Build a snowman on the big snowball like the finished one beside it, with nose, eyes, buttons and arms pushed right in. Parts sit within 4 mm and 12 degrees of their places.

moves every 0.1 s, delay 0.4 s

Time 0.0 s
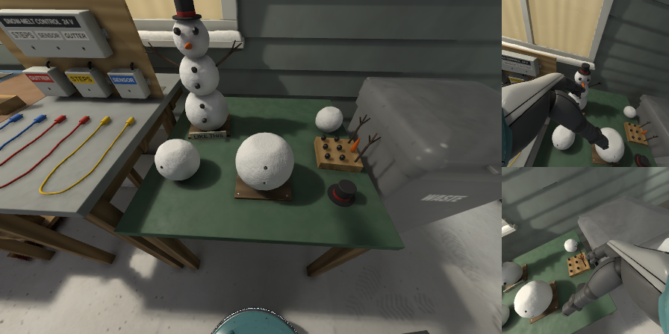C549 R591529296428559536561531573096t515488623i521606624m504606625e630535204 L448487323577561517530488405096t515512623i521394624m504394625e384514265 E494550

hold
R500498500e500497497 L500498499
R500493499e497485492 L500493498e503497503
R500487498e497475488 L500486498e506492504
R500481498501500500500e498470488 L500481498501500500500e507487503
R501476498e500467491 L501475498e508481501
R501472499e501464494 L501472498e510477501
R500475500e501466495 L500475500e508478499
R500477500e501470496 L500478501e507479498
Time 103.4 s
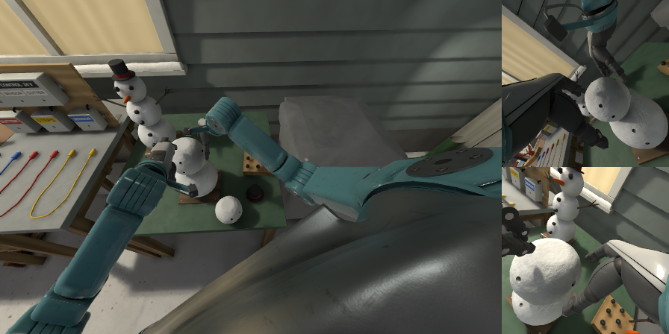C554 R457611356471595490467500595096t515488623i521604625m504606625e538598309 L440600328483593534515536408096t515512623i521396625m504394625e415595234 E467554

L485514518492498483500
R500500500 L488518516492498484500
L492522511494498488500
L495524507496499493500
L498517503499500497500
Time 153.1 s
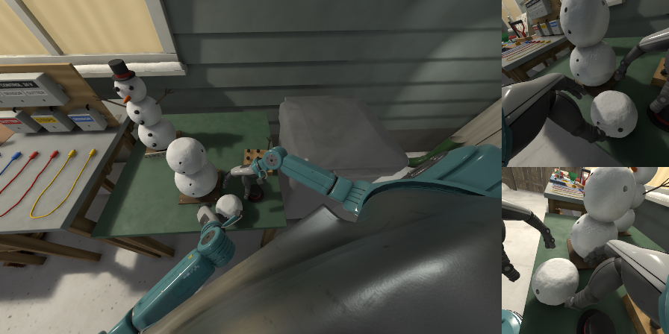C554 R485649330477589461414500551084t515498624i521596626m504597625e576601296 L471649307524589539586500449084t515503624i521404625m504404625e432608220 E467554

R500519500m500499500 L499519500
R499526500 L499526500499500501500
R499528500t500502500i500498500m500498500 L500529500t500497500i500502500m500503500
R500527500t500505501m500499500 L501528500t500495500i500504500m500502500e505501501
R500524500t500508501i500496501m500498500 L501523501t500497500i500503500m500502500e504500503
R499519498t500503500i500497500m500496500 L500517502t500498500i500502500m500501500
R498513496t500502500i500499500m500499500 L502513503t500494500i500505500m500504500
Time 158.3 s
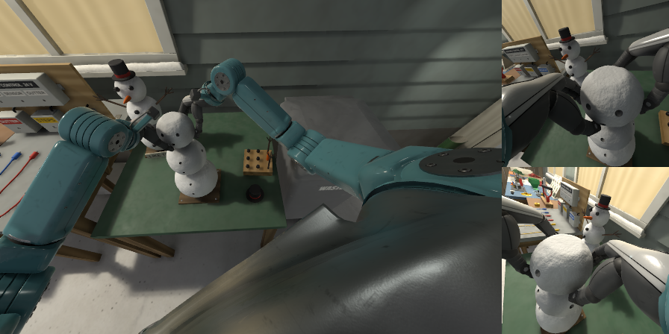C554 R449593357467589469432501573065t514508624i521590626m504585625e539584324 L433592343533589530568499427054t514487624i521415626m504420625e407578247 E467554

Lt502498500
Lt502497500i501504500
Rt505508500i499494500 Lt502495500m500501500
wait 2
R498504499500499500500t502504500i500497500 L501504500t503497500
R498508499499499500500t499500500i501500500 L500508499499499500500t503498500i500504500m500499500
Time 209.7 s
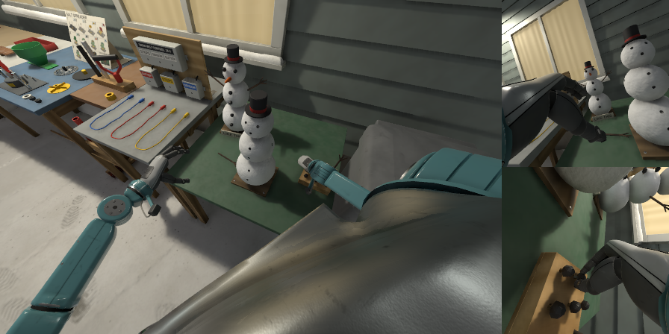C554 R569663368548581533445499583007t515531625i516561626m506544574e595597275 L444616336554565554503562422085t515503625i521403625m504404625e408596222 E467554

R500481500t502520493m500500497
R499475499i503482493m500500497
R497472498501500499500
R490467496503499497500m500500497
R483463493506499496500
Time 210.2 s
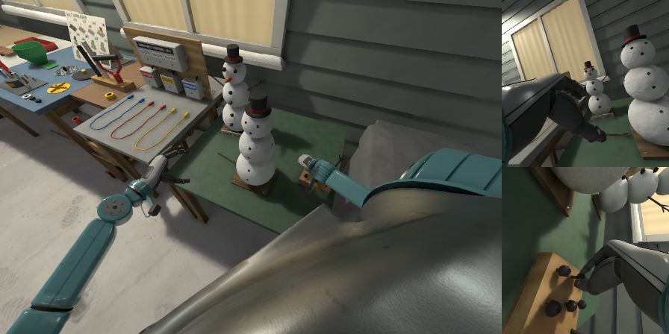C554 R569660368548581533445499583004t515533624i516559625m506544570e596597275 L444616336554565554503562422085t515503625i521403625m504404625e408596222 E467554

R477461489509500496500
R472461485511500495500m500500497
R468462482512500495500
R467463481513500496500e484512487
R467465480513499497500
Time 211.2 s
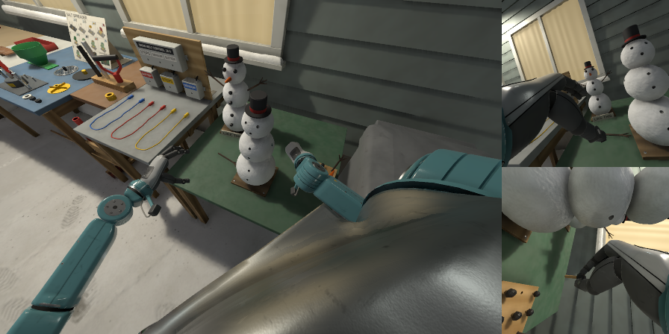C554 R547622357555563555442481579004t515533624i516559625m507544564e592600266 L444616336554565554503562422085t515503625i521403625m504404625e408597222 E467554

R466468479517498499500e480507492
R467468480518498500500e481507494
R468470482518497500500e483506497
R469472485518496500500e484506502
R471474488518496501500e486505506
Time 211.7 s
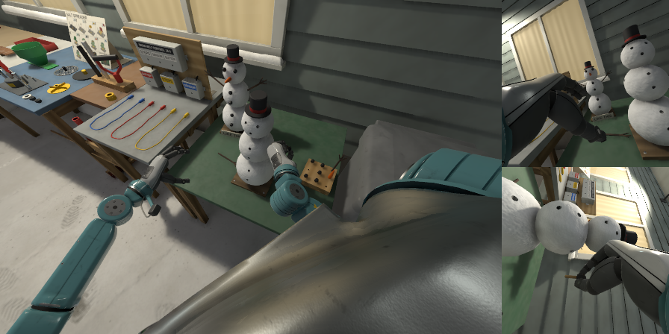C554 R531606346555545570440463571004t515533624i516559625m507544564e579606258 L444616336554565554503562422085t515503625i521403625m504404625e408597222 E467554

R473477490518497501500e488504510
R475480494517497501500e490503515
R478484499516496501500e492503519
R486492508512497501500
R493500514507498501500
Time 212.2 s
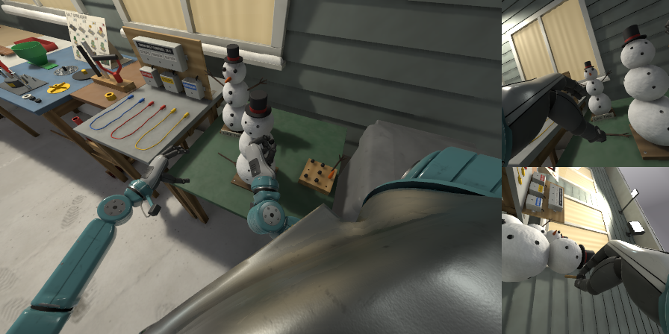C554 R512587337550518585437440550004t515533624i516559625m507544564e570609257 L444616336554565554503562422085t515503625i521403625m504404625e408596222 E467554

R497502512
R499502506501500500500
hold
hold
hold
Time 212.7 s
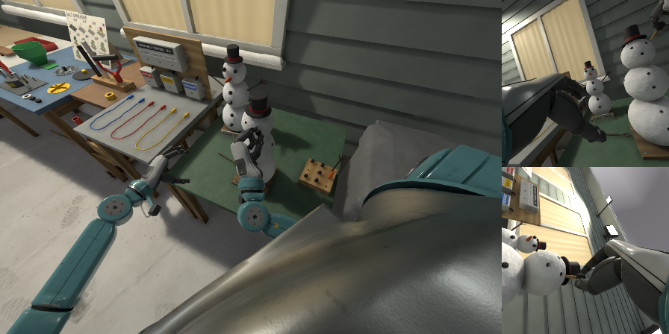C554 R504582340546500589436430533004t515533624i516559625m507544564e566611266 L444616336554565554503562422085t515503625i521403626m504404625e408597222 E467554

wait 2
R500501502503499500500
R501502503506497501500
R501502504506498501500
R501502505
R500502506
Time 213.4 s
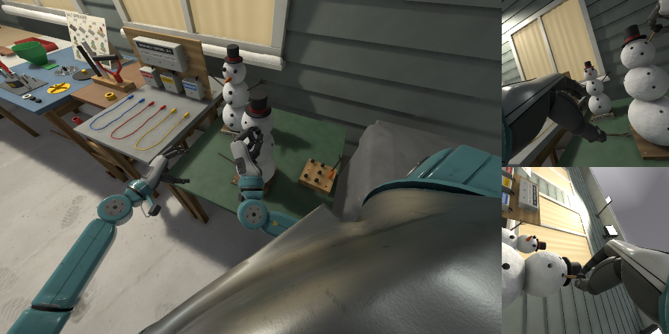C554 R504582341546499589436430532004t515533624i516559625m507544564e566611267 L444616336554565554503562422085t515503625i521403625m504404625e408597222 E467554

R500503507t503519493m500501499
R500504509
R501505511
R501506511502500500500
R500506509504500500500
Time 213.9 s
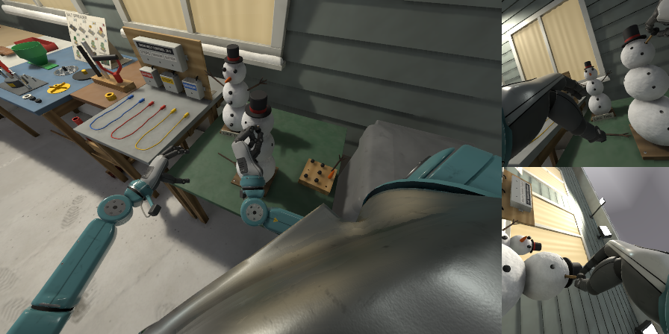C554 R504583343544494589436428526004t515533624i516559625m507544564e568610271 L444616336554565554503562422085t515503625i521403625m504404625e408597222 E467554

R500504505504500500500
R500501502t502515495i502486495
Rt501505499i501495499
Rt500499500i500501500
Rt500499500i500501500
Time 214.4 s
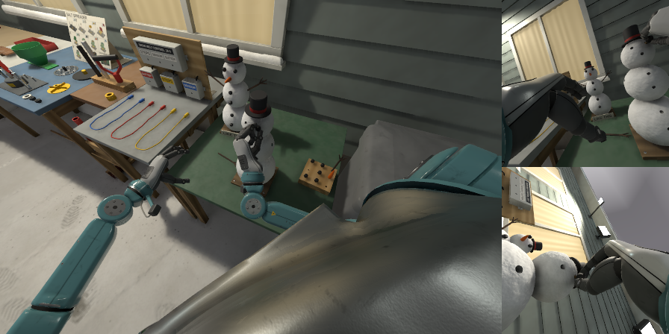C554 R504586348544490589436427524004t516533624i516559625m507545563e568610274 L444616336554565554503562422085t515503625i521403625m504404625e408597222 E467554

Rt500498500i500502500
Rt500498500
Rt500495500i499506500m500500502
Rt500493500i499508500m500501504
Rm500499505
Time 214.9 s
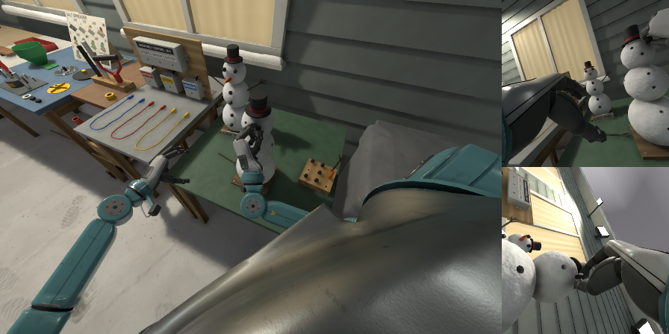C554 R504586349544489589436426523007t515531624i516561626m507545563e568610275 L444616336554565554503562422085t515503625i521403625m504404625e408597222 E467554

Rt500497500m500498507
Rm500498506
Rm499501503
Rm500500502
Rm500500502
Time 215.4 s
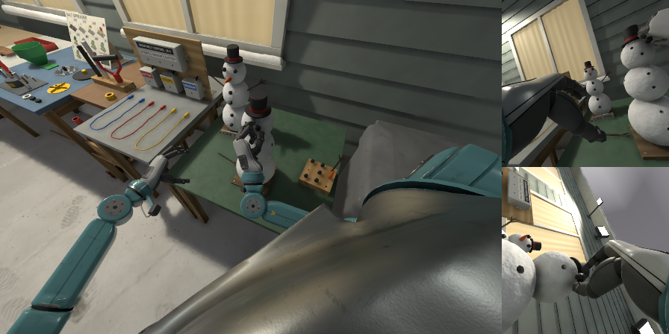C554 R504586349544490589436426523018t515524624i515569626m507545567e568610275 L444616336554565554503562422085t515503625i521403625m504404625e408597222 E467554

Rm500499503
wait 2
R497498489
R494497477499500500500
R496499472495500499500
R500503475491501498500
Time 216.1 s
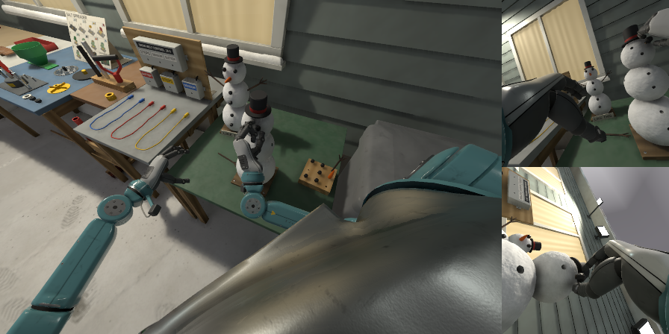C554 R504586349544490589436426523018t515524624i515570626m506543574e568610275 L444616336554565554503562422085t515503625i521403625m504404625e408597222 E467554

R506508483486501498500
R510513490483501497500
R515517497482501497500
R519519502481501497500
R521521505481501497500
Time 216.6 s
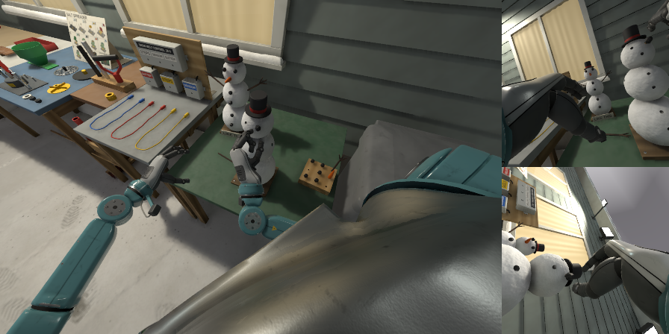C554 R503586338545497589435430530018t515524624i515570626m506543574e567611267 L444616336554565554503562422085t515503625i521403625m504404625e408597222 E467554

R524523506481501498500
R527526507481501498500
R529529509481501498500
R531532510481500499500e524490503
R533535511481500499500e527489507
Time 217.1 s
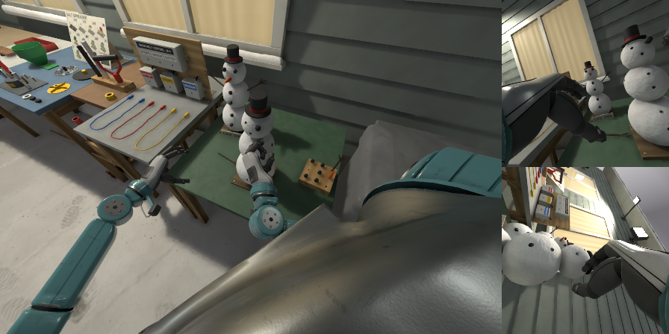C554 R513597337547525585433448553018t515524624i515570626m506543574e572609256 L444616336554565554503562422085t515503625i521403625m504404625e408597222 E467554

R534538512481501500500e528487510
R535540513481501500500
R535541513482500501500
R534542514483499502500
R534543514483499503500
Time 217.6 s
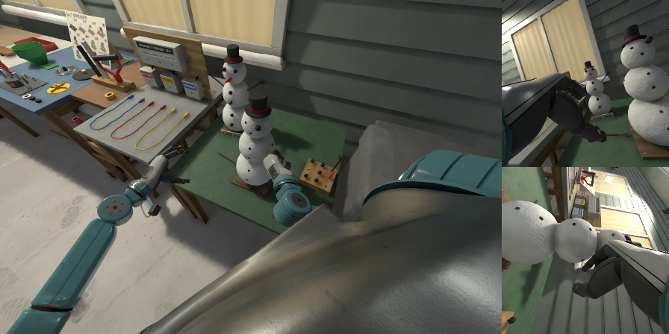C554 R527613341548549573432469566018t515524624i515570626m506543574e584604256 L444616336554565554503562422085t515503625i521403626m504404625e408597222 E467554

R533542515484499503500
R532542514486499504500
R531540513487499505500
R525534512491500503500
R518527511495500502500
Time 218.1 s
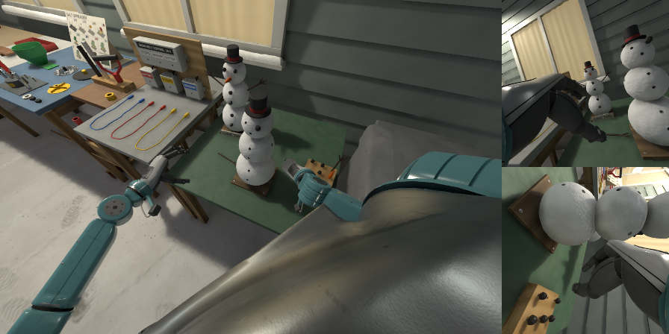C554 R548639349546572552432492573018t515524624i515570626m506543574e598595263 L444616336554565554503562422085t515503625i521403626m504404625e408597222 E467554

R509516506
R503506502
hold
hold
R500500500
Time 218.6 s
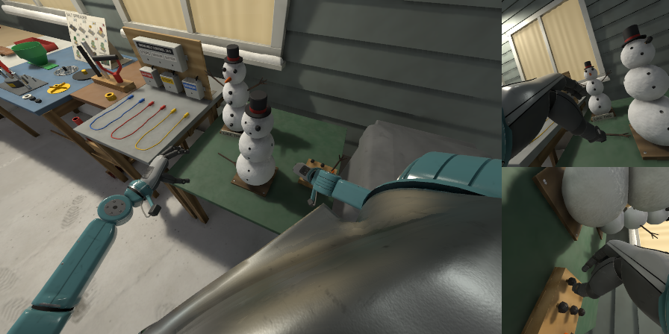C554 R560657355542582539431500573018t515524624i515570626m506543574e605589271 L444616336554565554503562422085t515503625i521403625m504404625e408597222 E467554

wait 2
R502505502
R504509503501500500500i500499500
R505509504
R505508504t500501500i500498500
R504507504
R503506503
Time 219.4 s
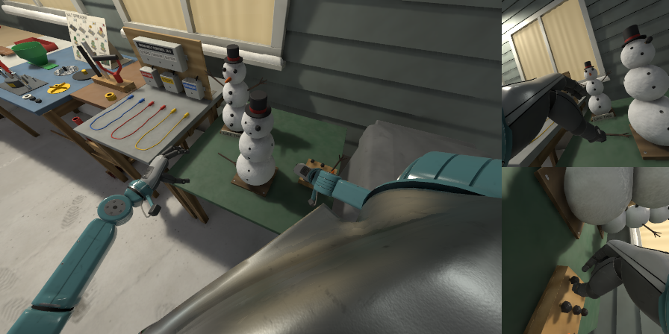C554 R561659355542582540431500572018t515524624i515570626m506543574e604590271 L443616336554565554503562422085t515503625i521403625m504404625e408597222 E467554

Rt500501500
R501502500
R500501500
Rt500505500i501493500
hold
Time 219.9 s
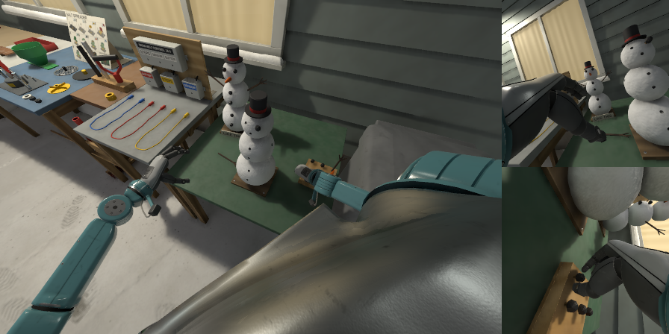C554 R563663357541582540431499573016t515525624i515569626m506543574e603591271 L444616336554565554503562422085t515503625i521403625m504404625e408597222 E467554

Rt500505500i501492499
Rt499504500i500493499
Rt499504500i500494500
Rt500503499i500496499
Rt502511496i502490496m500500497
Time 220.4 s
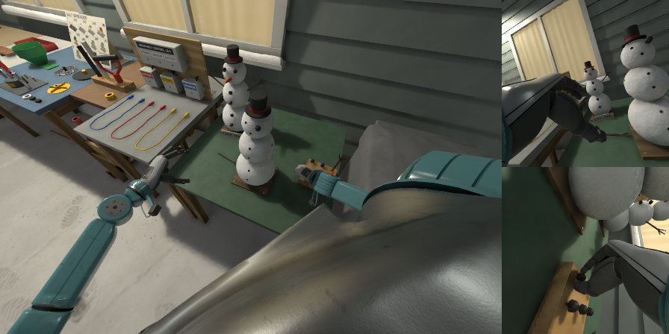C554 R563663357541582540431499573009t515529624i516563626m506543574e603591271 L443616336554565554503562422085t515503625i521403625m504404625e408597222 E467554

Rt502518494i503483493
R500494500t502519493i503482492m500500497
R500485500t501519494i503482493m500500497
R499477499m500500497e512487505
R498473498501500499500m500500497e513486505
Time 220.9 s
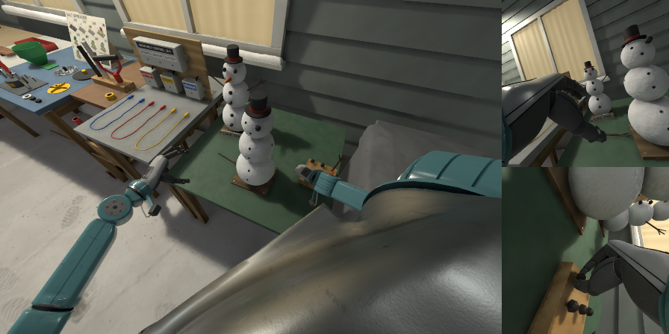C554 R563663357541582540431499572005t515531624i516559625m506543573e603591271 L444616336554565554503562422085t515503625i521403625m504404625e408597222 E467554

R493469497503499496500m500500497e509490502
R486465493505498492500
R478462488507498489500t502518494m500500497
R471462484508498487500
R467463482510499487500m500500497
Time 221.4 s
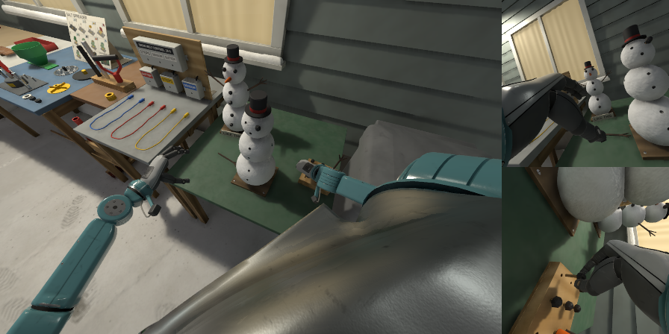C554 R563652357542581541431499572004t515532624i516559625m506544569e607586273 L444616336554565554503562422085t515503625i521403625m504404625e408596222 E467554

R465464481510499487500
R464466480510499487500
R463467480510498488500m500501498
R461467482510498489500
R460468484510499489500
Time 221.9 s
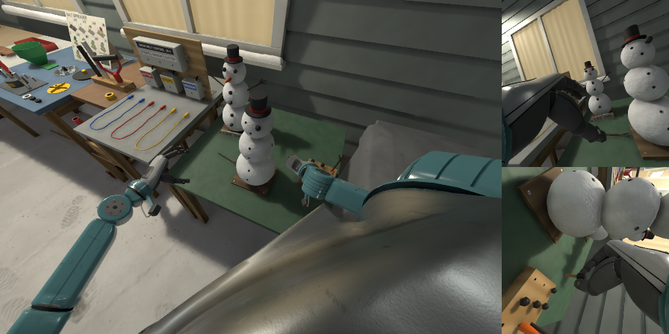C554 R549632350556563553429504570004t516532624i516559625m507544565e603590272 L444616336554565554503562422085t515503625i521403625m504404625e408597222 E467554

R459469487509499489500
R457470490509499489500
R456471494509499489500e447515513
R455472497508499489500
R455472499508500489500
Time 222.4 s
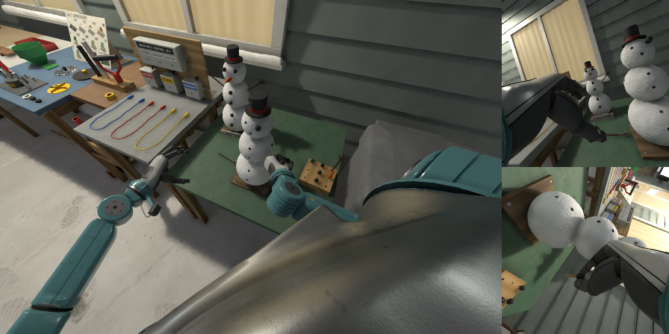C554 R529613341565540564428506569005t516532624i516559625m507545563e584604271 L444616336554565554503562422085t515503625i521403625m504404625e408597222 E467554

R454472501508500489500
R455473504508500488500
R456473508509499487500
R460474513509499487500
R466477518509500487500
